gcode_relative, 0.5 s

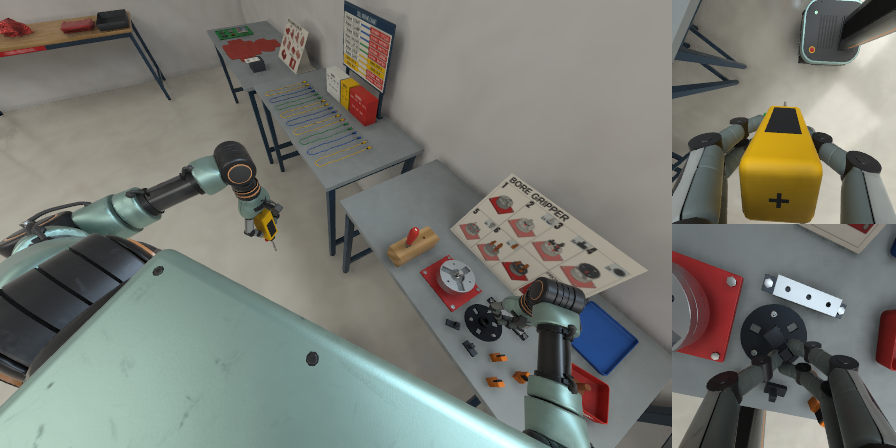R 465 -370 94, 5 -10 -99, -24 -97 9, 0, tips 0 -9 144, 12 12 148, -12 0 143. L 353 373 280, 0 0 -100, -100 0 0, 36, tips 0 26 145, 12 -27 147, -12 -27 146. Base. Camera 117 31 830, 50 24 -83, 43 -90 0

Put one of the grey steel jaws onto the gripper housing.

T1 G91 G1 X43.7 Y98.9 Z33.7 A-1.6 B-1.0 C3.8 S0.2
T2 G91 G1 X0.3 Y0.4 Z-0.2 A0.0 B0.0 C0.0 S20.6
